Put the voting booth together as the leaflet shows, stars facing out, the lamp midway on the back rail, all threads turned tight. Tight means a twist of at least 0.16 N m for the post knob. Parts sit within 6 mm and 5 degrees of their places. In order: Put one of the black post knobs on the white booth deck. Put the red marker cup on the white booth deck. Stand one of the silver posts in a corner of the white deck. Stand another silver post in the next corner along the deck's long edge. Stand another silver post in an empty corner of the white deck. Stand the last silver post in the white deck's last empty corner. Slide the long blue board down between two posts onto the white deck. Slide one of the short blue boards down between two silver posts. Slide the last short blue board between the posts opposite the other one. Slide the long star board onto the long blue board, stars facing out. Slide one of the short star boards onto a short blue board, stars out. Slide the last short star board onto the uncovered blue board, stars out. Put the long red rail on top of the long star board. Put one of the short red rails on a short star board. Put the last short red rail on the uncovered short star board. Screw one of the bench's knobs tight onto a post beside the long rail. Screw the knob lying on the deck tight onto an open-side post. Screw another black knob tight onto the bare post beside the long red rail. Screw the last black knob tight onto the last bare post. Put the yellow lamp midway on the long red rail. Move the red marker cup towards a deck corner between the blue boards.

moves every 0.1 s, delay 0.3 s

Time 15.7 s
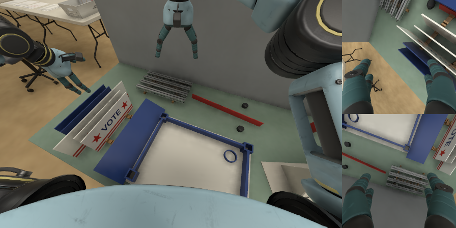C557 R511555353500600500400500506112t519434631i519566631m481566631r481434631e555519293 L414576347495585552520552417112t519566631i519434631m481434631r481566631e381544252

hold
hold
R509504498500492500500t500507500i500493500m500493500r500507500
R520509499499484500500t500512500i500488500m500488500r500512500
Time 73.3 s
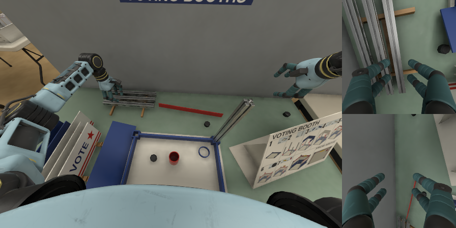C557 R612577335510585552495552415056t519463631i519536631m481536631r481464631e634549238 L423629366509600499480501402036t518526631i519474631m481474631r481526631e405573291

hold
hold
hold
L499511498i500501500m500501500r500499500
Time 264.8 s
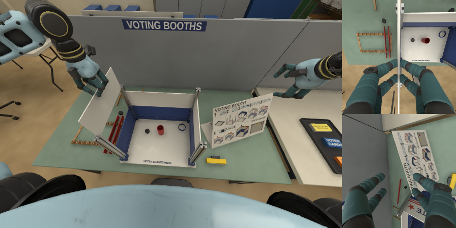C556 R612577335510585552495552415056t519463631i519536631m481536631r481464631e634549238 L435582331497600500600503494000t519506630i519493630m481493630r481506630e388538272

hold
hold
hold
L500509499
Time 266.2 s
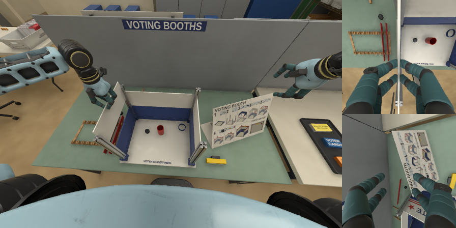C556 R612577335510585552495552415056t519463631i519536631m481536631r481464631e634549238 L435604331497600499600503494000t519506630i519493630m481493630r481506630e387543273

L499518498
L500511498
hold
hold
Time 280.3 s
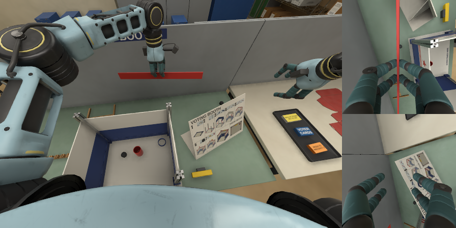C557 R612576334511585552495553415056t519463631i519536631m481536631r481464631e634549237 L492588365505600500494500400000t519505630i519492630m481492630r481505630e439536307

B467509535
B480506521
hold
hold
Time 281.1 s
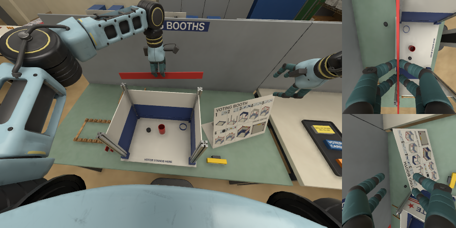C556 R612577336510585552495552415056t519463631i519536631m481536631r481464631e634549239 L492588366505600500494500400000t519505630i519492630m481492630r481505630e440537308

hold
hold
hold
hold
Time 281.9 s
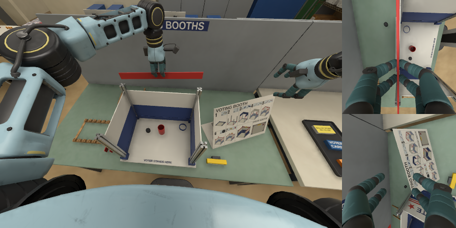C557 R612577335510585552495552415056t519463631i519536631m481536631r481464631e633549237 L492589366505600500494500400000t519505630i519492630m481492630r481505630e439536307

L503518501t500477486i500537471
L503517501500501499500
hold
hold
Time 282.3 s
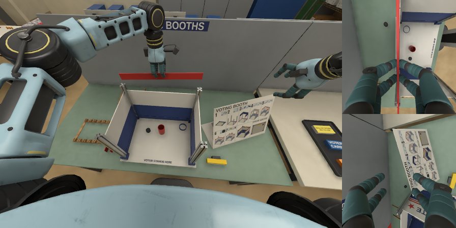C556 R612577335510585552495553415056t519463631i519536631m481536631r481464631e634549238 L492590366505600500494500400000t519505630i519492630m481492630r481505630e440537307

L499501498
hold
L499500499
hold
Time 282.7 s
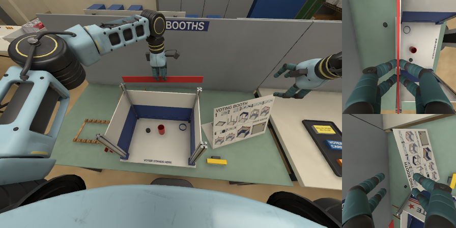C557 R612577335510585552495552415056t519463631i519536631m481536631r481464631e633549237 L493594366505600499493500400000t519505630i519492630m481492630r481505630e440539308

L498503499502500500500
L498509499503501500500
L497514499504501499500
L497516498
L496514499
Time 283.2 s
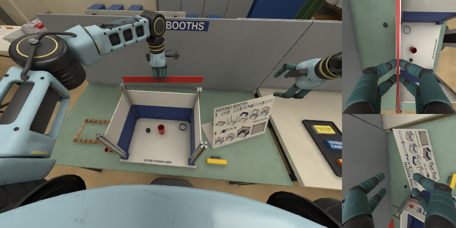C557 R612577335510585552495552415056t519463631i519536631m481536631r481464631e633549237 L493595366506600500493500400000t519505630i519492630m481492630r481505630e440539308

L494509499
L493504499500499500500
L494501498
L496500497
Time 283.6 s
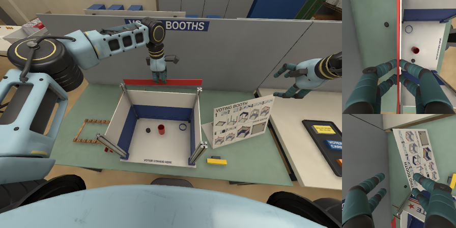C557 R612577335510585552495552415056t519463631i519536631m481536631r481464631e634549238 L493600366506600503492504400000t519505630i519492630m481492630r481505630e438541308

L497499497500499500500
L497499497
L497499497500499500500
L497499497
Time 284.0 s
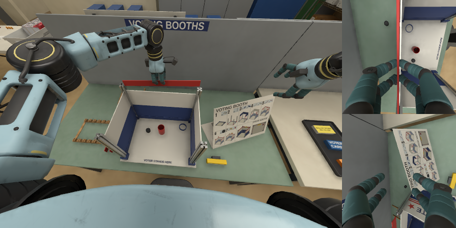C557 R612577335510585552495552415056t519463631i519536631m481536631r481464631e634549237 L491601366506600503493503400000t519505630i519492630m481492630r481505630e436542308

L497499498
L496499499
L495500500
L494501500
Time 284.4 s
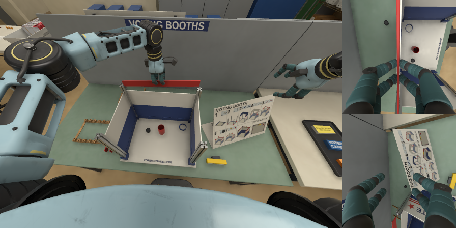C557 R612577335510585552495552415056t519463631i519536631m481536631r481464631e634549238 L491601366506600503494503400000t519505630i519492630m481492630r481505630e435542307

L493502500500501501500
L494504500500501502500
L496506499501500504500
L498507499501500504500
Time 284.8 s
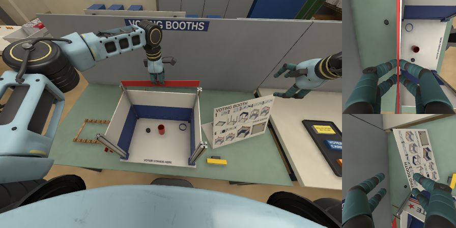C557 R612577335510585552495552415056t519463631i519536631m481536631r481464631e634549238 L490601366506600503494503400000t519505630i519492630m481492630r481505630e435542307

L500508498501500504500
L501506499500500503500
L503504498
L503501498
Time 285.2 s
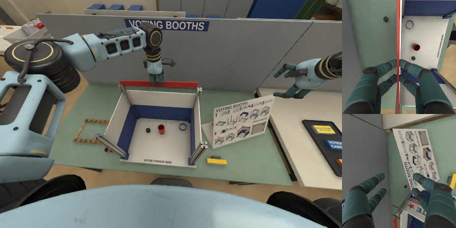C557 R612577335510585552495552415056t519463631i519536631m481536631r481464631e634549238 L489602366503600503493503400000t519505630i519492630m481492630r481505630e435542308

L503500497t500478487i500537470m500537470
L501499497500501500500e504497500
L501499497
L500499497
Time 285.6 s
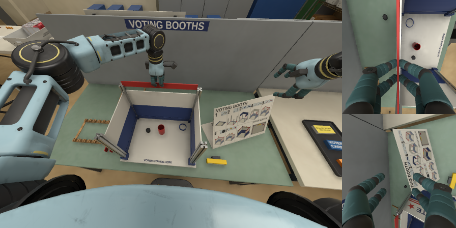C557 R612577335510585552495552415056t519463631i519536631m481536631r481464631e634549237 L490604366500600503493503400000t519505630i519492630m481492630r481505630e437543308

L500499497500501500500
L500499497
hold
L500500498
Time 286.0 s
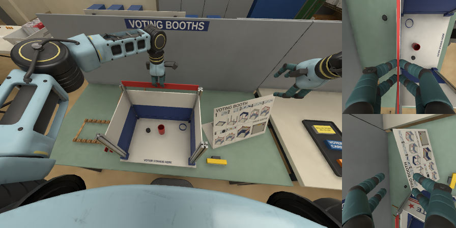C557 R612577335510585552495552415056t519463631i519536631m481536631r481464631e634549238 L490604366500600503492503400000t519505630i519492630m481492630r481505630e438542308

L500501499
L500503500
L499504500501499500500
L499504500
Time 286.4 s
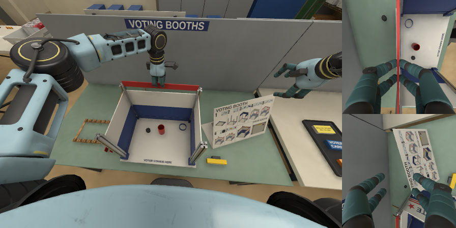C557 R612577335510585552495552415056t519463631i519536631m481536631r481464631e634549238 L491604365500600503492503400000t519505630i519492630m481492630r481505630e438542308

L499503499
L499501499500500500500
hold
hold
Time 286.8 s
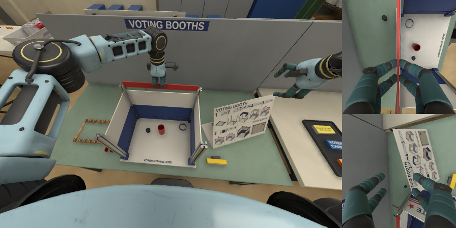C557 R612577335510585552495552415056t519463631i519536631m481536631r481464631e633549238 L491606366500600504492504400000t519505630i519492630m481492630r481505630e438542308

hold
hold
hold
L498500498
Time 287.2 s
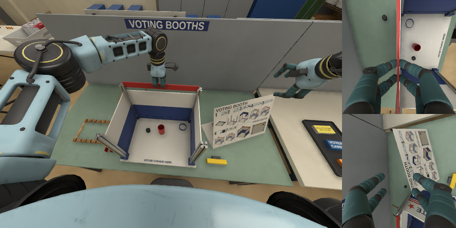C557 R612577335510585552495552415056t519463631i519536631m481536631r481464631e634549238 L491606366499600503492503400000t519505630i519492630m481492630r481505630e439543308

L497500498
hold
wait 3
L499506499499500500500
L500512499
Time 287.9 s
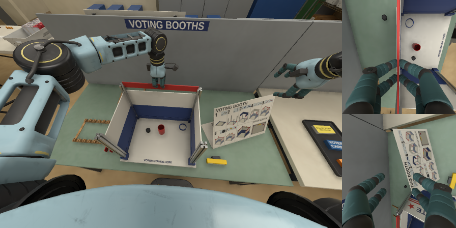C557 R612577335510585552495552415056t519463631i519536631m481536631r481464631e634549238 L491606366499600504492503400000t519505630i519492630m481492630r481505630e438543308

L500515498
L500513498
L499508498
hold
hold
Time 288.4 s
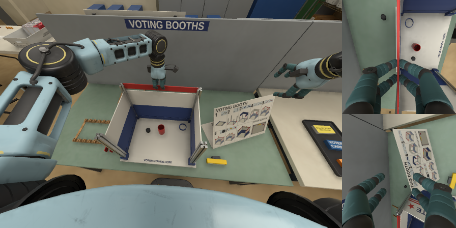C557 R612577335510585552495552415056t519463631i519536631m481536631r481464631e634549238 L491609366499600502492502400000t519505630i519492630m481492630r481505630e439544308

L499500499
L499500499
hold
Lt500488494i500521487m500521487r500480488
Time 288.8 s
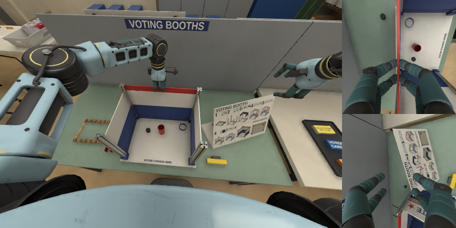C557 R612577335510585552495552415056t519463631i519536631m481536631r481464631e634549238 L491611365499600503492502400000t519505630i519492630m481492630r481505630e439545308

Lt500499500i500499500m500501500r500501500
Lt500502500i500498500m500498500r500502500
Lt500504500i500496500m500496500r500504500
Lt500508500i500494500m500494500r500507500
Lt500509500i500493500m500493500r500508500
Lt500506500i500496500m500497500
Li500499500
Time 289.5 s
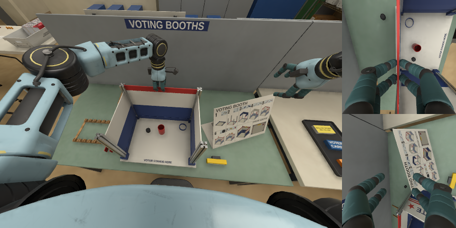C557 R612577335510585552495552415056t519463631i519536631m481536631r481464631e634549238 L491611366500600503492503400003t519508630i519489630m481489631r481508631e439545309

L499492499i500501501
L499480499t500500501m500501501
L494469497500503500500
L485463494499508500500
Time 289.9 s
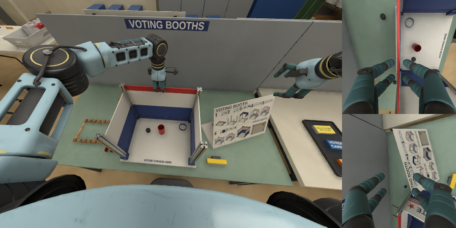C557 R612577335510585552495552415056t519463631i519536631m481536631r481464631e634549238 L491611366499600503492502400016t519516630i519483630m481484631r481515631e439545308

L468465489499515501500e471480491
L448472483499521501500
L432482478500524502500
L422492474499526502500
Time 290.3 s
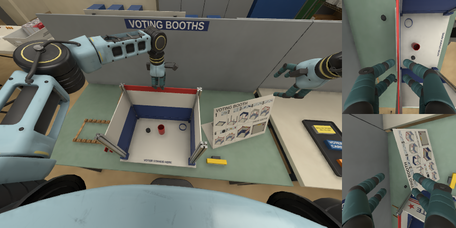C557 R612577335510585552495552415056t519463631i519536631m481536631r481464631e633549237 L490604365499600503489502401015t519516631i519484631m481485631r481516631e437542308

L419501472499526503500
L418508472498526503500e439506464
L420515472498526503500e444507460
L422522472498526502500
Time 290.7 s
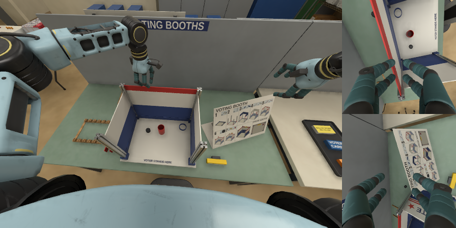C557 R612577335510585552495552415056t519463631i519536631m481536631r481464631e634549238 L472597359499600503466503406015t519516631i519485631m481485631r481516631e419538302

L424530472498527502500
L427538473498527502500
L431546475498528502500
L437553476498528502500
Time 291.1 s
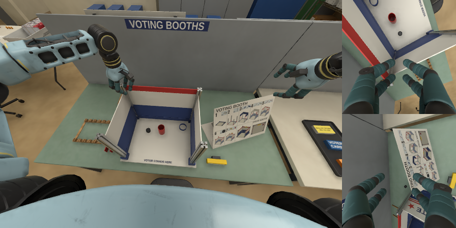C556 R612577335510585552495552415056t519463631i519536631m481536631r481464631e634549238 L447600351497600503440501420015t519516631i519485631m481485631r481516631e400540289

L445560479498528501500
L453566481498527500500
L463572484498527500500e495516492
L472577486498526500500e502515504
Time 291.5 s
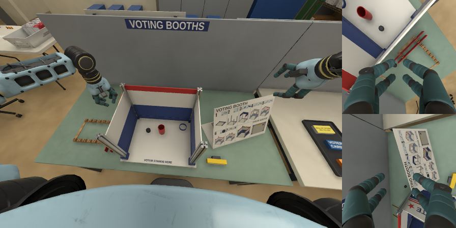C556 R612577335510585552495552415056t519463631i519536631m481536631r481464631e634549238 L424614343496600503419499442015t519516631i519485631m481485631r481516631e389547276

L481581490499525499500
L490582493499524498500
L498580496500522498500
L504574497500520498500
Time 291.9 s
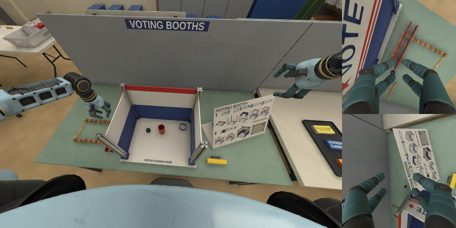C556 R612577335510585552495552415056t519463631i519536631m481536631r481464631e634549238 L411637338497600501405498469015t519516631i519485631m481485631r481516631e386553272

L507563499500517499500
L508551499500514499500
L507535500501510499500e517519516
L505520500
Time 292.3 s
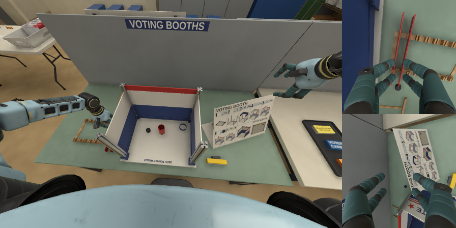C556 R612577335510585552495552415056t519463631i519536631m481536631r481464631e634549238 L409659337499600499400499491015t519516631i519485631m481485631r481516631e391561279

hold
hold
hold
hold
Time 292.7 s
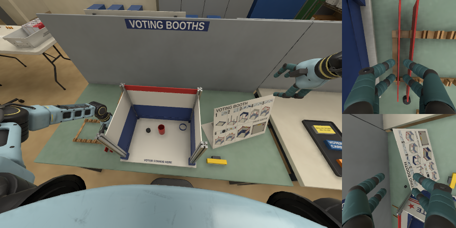C557 R612577335510585552495552415056t519463631i519536631m481536631r481464631e634549238 L411676336501600499400501506015t519516631i519485631m481485631r481516631e396568284

hold
hold
L501499500
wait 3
L499508500
L499516501500500501500
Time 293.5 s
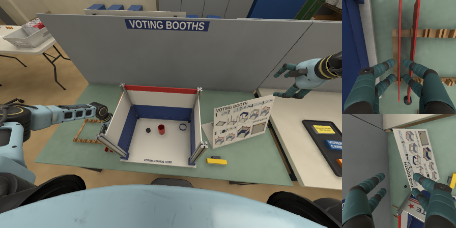C556 R612577335510585552495552415056t519463631i519536631m481536631r481464631e634549238 L411677337501600500400501507015t519516631i519485631m481485631r481516631e397568284

L499522501
L499522500
L499519500
L500514500501500500500
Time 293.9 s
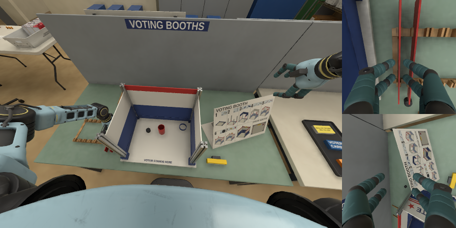C556 R612577335510585552495552415056t519463631i519536631m481536631r481464631e634549238 L411679337501600500400501507015t519516631i519485631m481485631r481516631e398569285

L499509499
hold
hold
hold
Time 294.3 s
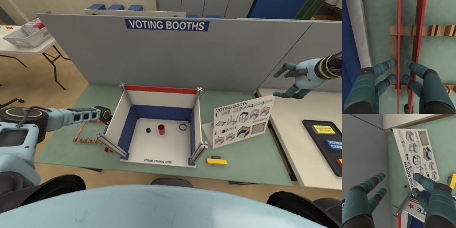C557 R612577335510585552495552415056t519463631i519536631m481536631r481464631e634549238 L411686338500600499400500507015t519516631i519485631m481485631r481516631e401574287

Lr500500501
Lt500494500i500505500m500506500r500496501
L500499499
Lt500494500i500505500m500506500r500495500
Lt500494500i500506500m500506500r500494500
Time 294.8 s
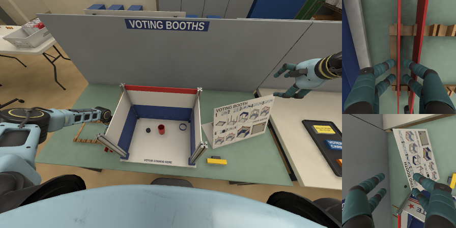C556 R612577335510585552495552415056t519463631i519536631m481536631r481464631e634549238 L411687338500600500400500507015t519516631i519485631m481485631r481516631e402575287

Lt500494500i500505500m500504500r500494500
Lt500497500i500506500m500501500r500494500
Lt500497499i500503499m500504498r500498499
Lt500487493i500518490m500521489r500484491
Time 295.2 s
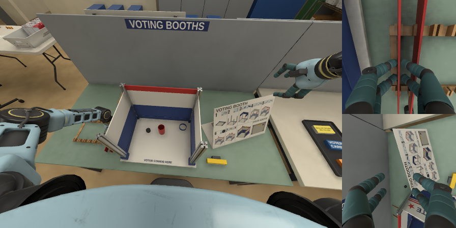C556 R612577335510585552495552415056t519463631i519536631m481536631r481464631e634549238 L411687338500600500400500507003t519509632i519490631m481490632r481511631e402575287

Lt500477486i500532478m500534477r500470479
Lt500471480i500540468m500541467r500463470
Lt500473481r500464471
hold
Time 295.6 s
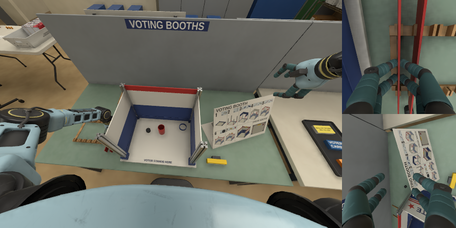C556 R612577335510585552495552415056t519463631i519536631m481536631r481464631e634549238 L411686338500600500400500507000t519507632i519491632m481491632r481507631e402575287

L500497499r500465472
L500484499
L499468499
L499452499e479468490
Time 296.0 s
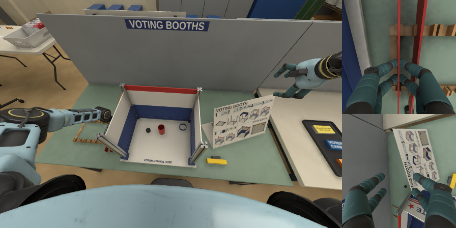C556 R612577335510585552495552415056t519463631i519536631m481536631r481464631e634549238 L411687337500600500400500508000t519506631i519493631m481493631r481506630e402575287

L498442499
L496432498500500500500
L492423498
L490417497
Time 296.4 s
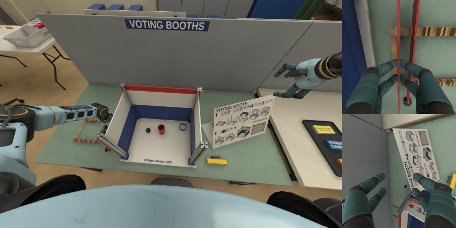C557 R612577335510585552495552415056t519463631i519536631m481536631r481464631e634549238 L411676338500600500400500507000t519506630i519493631m481493631r481506630e398569285

L491413497
L495412496
Re500499501 L501412496500500501500e488480475
L510413496e492482481
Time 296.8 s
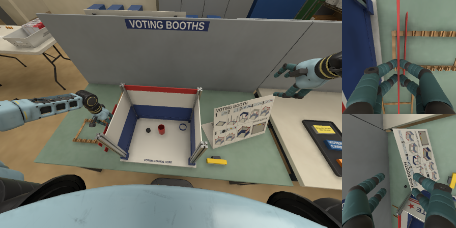C556 R612577335510585552495552415056t519463631i519536631m481536631r481464631e634549238 L409652337499600501400499507000t519506630i519493631m481493631r481506630e389558276

L518414496501500501500e496483489
L527416496501500500500
L535419496501500499500
L543424495502501499500
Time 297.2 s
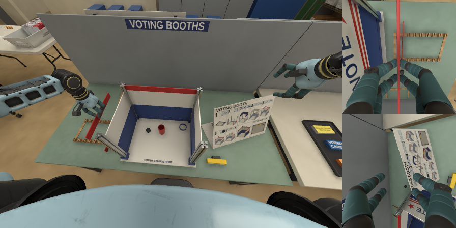C556 R612577335510585552495552415056t519463631i519536631m481536631r481464631e634549238 L409628337499600502400499507000t519506630i519493631m481493631r481506630e384552266

L550431495502501499500
L552450495503501499500
L550472496503500499500
L536498497
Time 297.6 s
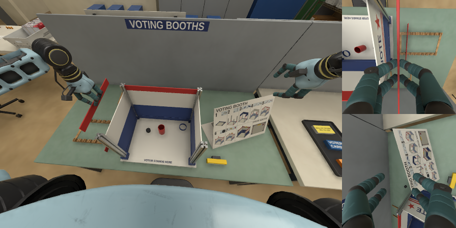C556 R612577335510585552495552415056t519463631i519536631m481536631r481464631e634549238 L420599336499600505400499507000t519505630i519492631m481493631r481506630e384547265

L520515498
L507518498
hold
Lt500474483i500539467
